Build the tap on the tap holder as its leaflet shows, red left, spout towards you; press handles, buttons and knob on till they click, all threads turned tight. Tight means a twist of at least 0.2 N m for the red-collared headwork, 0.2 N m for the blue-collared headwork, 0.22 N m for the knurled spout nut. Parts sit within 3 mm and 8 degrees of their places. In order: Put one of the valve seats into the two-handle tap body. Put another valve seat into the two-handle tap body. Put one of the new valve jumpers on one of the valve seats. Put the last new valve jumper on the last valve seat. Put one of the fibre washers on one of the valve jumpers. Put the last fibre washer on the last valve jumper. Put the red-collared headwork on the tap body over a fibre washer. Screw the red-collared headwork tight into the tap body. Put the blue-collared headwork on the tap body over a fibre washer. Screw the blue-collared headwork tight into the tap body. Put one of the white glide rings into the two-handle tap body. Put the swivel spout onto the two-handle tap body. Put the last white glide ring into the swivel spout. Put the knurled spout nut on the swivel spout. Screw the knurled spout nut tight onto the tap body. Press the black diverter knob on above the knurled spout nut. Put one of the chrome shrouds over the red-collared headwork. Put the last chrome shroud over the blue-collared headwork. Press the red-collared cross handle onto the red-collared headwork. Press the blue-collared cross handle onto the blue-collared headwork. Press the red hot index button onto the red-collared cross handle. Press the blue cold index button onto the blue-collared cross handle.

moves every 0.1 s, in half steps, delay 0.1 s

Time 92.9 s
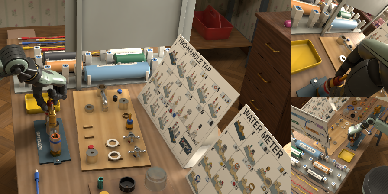C533 R436708544503600504566495575013t519533649i521576650m508554584r487550574e341671483

Rt487503500i512497500
Rt484508500i515493500
Rt488509500i511491500
Rt498510499i503490499
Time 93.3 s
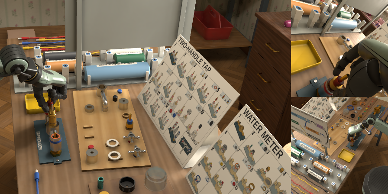C533 R436708544503600504566495575009t505536648i536574650m508554584r487550574e341671483

Rt508513499i495487497
Rt513515498i492485495
Rt514510499i493489496
hold
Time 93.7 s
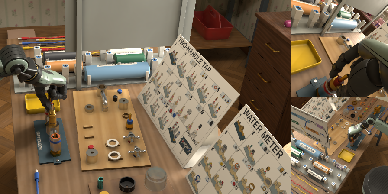C533 R436708544503600504566495575000t505542648i535567649m508554584r487550574e341671483

Rt514510498i494490496
R500502500t515511497i494489495
Rt516512497i493489495
Rt516513496i493488495
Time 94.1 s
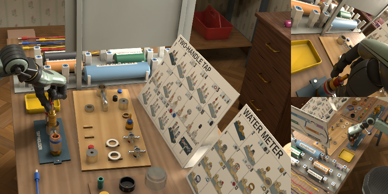C533 R436708544503600504566495575003t507540648i533569650m508554584r487550574e341671483

Rt516514495i494487494
Rt515516495i495486495
hold
Rt505500500i497501500
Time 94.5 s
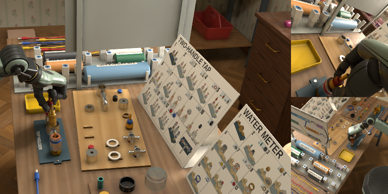C533 R437708544503600504566495575010t516535649i523574650m508554584r487550574e341671483

Rt502497499i499504499
Rt500496499i500504499
Rt496498500i504502500
Rt490501500i511499500
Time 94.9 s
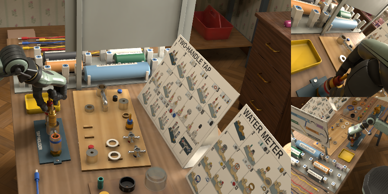C533 R436708544503600504566495575015t519532648i521578649m509554584r487550574e341671483

Rt485506500i515495500
Rt486509500i514492500
Rt494510500i506491500
Rt504512499i498488498
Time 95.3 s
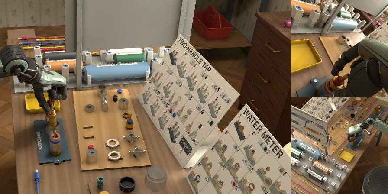C533 R436708544503600504566495575007t503537648i538573650m508554584r487550574e341671483

Rt511515498i492485495
Rt515510499i493488496
hold
Ri494490496
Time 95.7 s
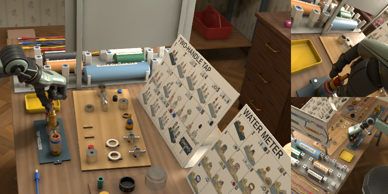C533 R436708544503600504566495575000t506542649i535568650m508554584r487550574e341671483

Rt513511497i493489495
Rt513512496i492489494
Rt514513495i493488494
Rt514514495i494487494
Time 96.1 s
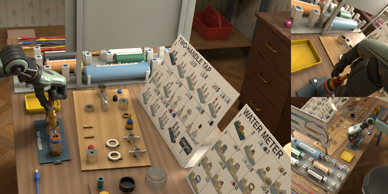C533 R436708544503600504566495575006t510538649i530571650m508554584r487550574e341671483

Rt513515495i496486495
Ri497485495
Rt504500500i496501500
Rt502498500i498503500
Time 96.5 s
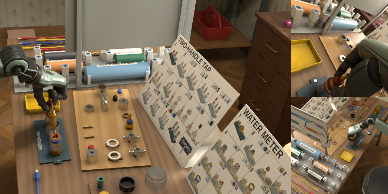C533 R436708544503600504566495575009t518535649i523574650m508554584r487550574e341671483

Rt501496500i499505500
Rt499497499i503504499
Rt492499500i508501500
Rt486504500i513497500
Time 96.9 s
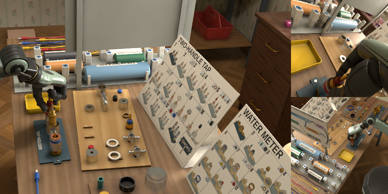C533 R436708544503600504566495575016t519532648i522578650m508554584r487550574e341671483

Rt484508500i514493500
Rt490509500i509492500
Rt500511499i501490498
Rt509514499i494486497
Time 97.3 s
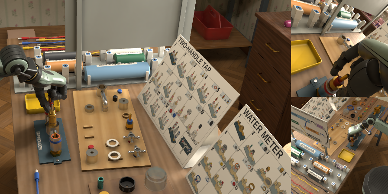C533 R436708544503600504566495575005t502539649i538571650m508554584r487550574e341671483

Rt513515497i493484495
Rt514509499i495489497
Ri495490496
Rt514509498i493490495
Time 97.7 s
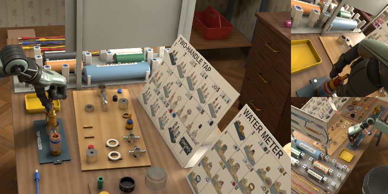C533 R436708544503600504566495575000t506542648i535567650m508554584r487550574e341671483

Rt514510497
Rt515512496i493489495
Rt515513496i493488495
Rt515514495
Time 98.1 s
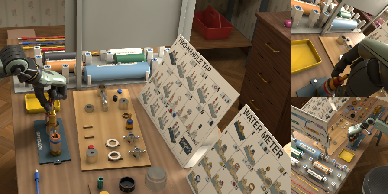C533 R436708544503600504566495575006t510538648i530571650m508554584r487550574e341671483

Rt514516495i495486495
hold
Rt504499500i497503500
Rt502497499i499505499
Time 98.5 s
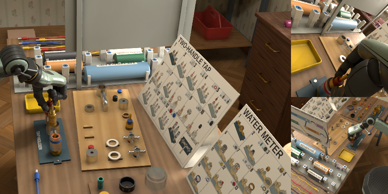C533 R436708544503600504566495575010t518535649i522574650m508554584r487550574e341671483

Rt500496499i501505499
Rt495498500i505503500
Rt488502500i511499500
Rt484507500i515494500
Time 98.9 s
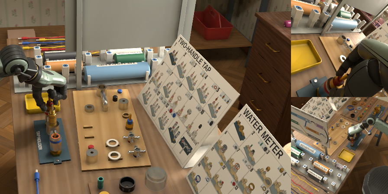C533 R436708544503600504566495575016t517531648i524579650m508554584r487550574e341671483

Rt487509500i513492500
Rt496510500i505490500
Rt506513499i496487497
Rt512515498i492484495
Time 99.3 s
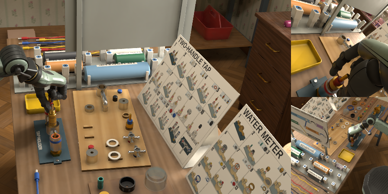C533 R436708544503600504566495575002t503541648i538569650m508554584r487550574e341671483

Rt514510499i493489496
Rt514509499
Rt514509498i494489496
Rt515510497i494489495
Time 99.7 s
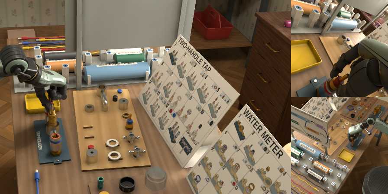C533 R436708544503600504566495575001t506541649i534569650m508554584r487550574e341671483

Ri493489495
Rt515513496i493488494
Rt515514495i494487494
Rt514516495i495486495
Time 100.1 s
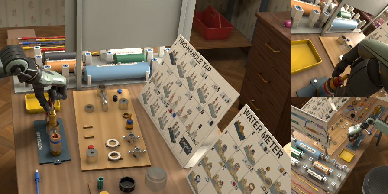C533 R436708544503600504566495575008t511537649i528572650m508554584r487550574e341671483

Rt513517495
Rt506500500i497501500
R497500501t503497500i499503500
Rt502496499i500504499
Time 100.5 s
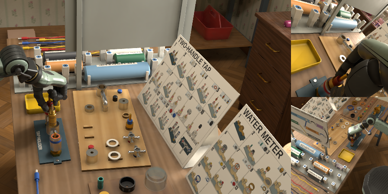C533 R436708544503600504566495575012t518534649i521576650m508554584r487550574e341671483

Rt498498499i503503499
Rt491501500i509500500
Rt485505500i514496500
Rt485508500i514492500
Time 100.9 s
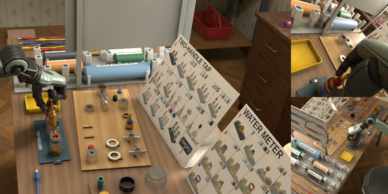C533 R436708544503600504566495575015t514532648i527578650m508554584r487550574e341671483

Rt492509500i508491500
Rt502512499i499489498
Rt510515499i493485496
Rt513515498i492485495
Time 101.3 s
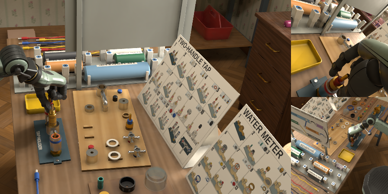C533 R436708544503600504566495575000t504542648i537568649m508554584r487550574e341671483

Rt514510499i494489496
Ri494489496
Rt515510498i494489495
Rt515511497i493489495
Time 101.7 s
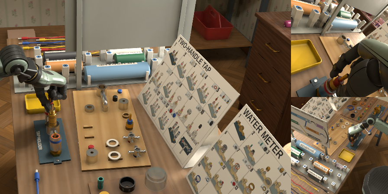C533 R436708544503600504566495575002t507540649i534569650m508554584r487550574e341671483

Rt515512496i493488494
Rt514514495i493487494
Rt513515494i494486494
hold
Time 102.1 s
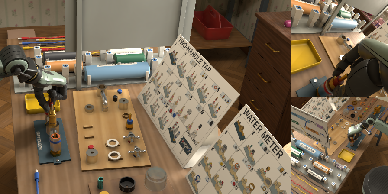C533 R436708544503600504566495575008t514537649i528573650m508554584r487550574e341671483

Rt509517495i498485495
Rt502498500i498503500
Rt500496500i499506500
Rt499496500i502505500
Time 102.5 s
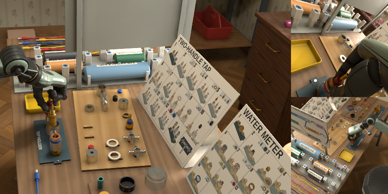C533 R436708544503600504566495575011t520534649i521575650m509554584r487550574e341671483

Rt493498500i507502500
Rt487503500i512497500
Rt484507500i515493500
Rt489509500i511491500
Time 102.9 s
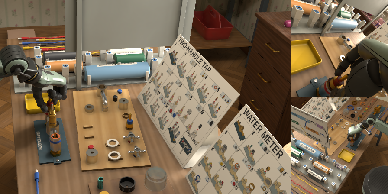C533 R436708544503600504566495575015t513532649i528578650m508554584r487550574e341671483

Rt498511500i503490499
Rt508514499i495487497
Rt512515498i491485495
Rt514509499i494489496
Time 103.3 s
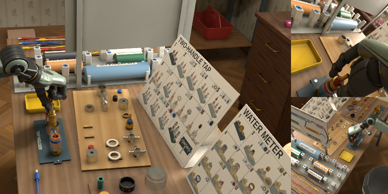C533 R436708544503600504566495575000t504542649i536567649m508554584r487550574e341671483

Ri494490496
Rt514509498
R500502500t514510497i493490495
Rt514512496
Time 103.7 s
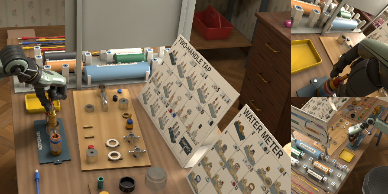C533 R436708544503600504566495575002t507540649i533569650m508554584r487550574e341671483

Rt515513495i493488494
Rt514514495i494487494
Rt514515495
Rt512517495i498485495
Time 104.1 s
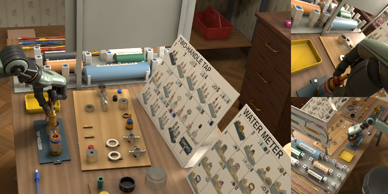C533 R436708544503600504566495575008t513536648i526573650m508554584r487550574e341671483

Rt504500500i497501500
Rt502497499i498504500
Rt500496500i499505500
Rt496497500i504503500
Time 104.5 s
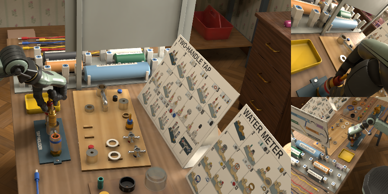C533 R436708544503600504566495575012t519534649i521576650m508554584r487550574e341671483

Rt489501500i510499500
Rt485506500i515494500
Rt486509500i514492500
Rt494510499i507491499
